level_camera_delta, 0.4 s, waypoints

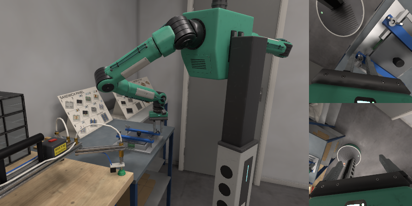R 517 89 1614, 0 100 -1, 93 0 36, 110. L 31 476 1246, 0 100 0, -99 0 -15, 30. Base. Camera 550, 1 24 97, 100 -2 0

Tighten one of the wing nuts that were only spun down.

R500500500500500500500 L500488500500500500510 B500500500
